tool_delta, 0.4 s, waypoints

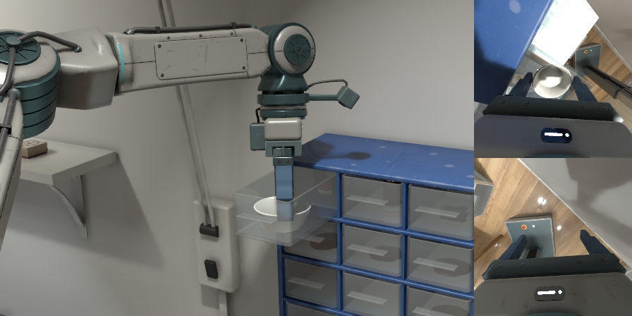R 125 818 21, 0 100 0, 19 0 -98, 110. L 49 360 965, -1 98 -18, -7 -18 -98, 82. Camera 1639, -1 29 96, 100 5 0

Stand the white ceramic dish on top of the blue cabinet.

R500500500500500500500 L500500502500500500500
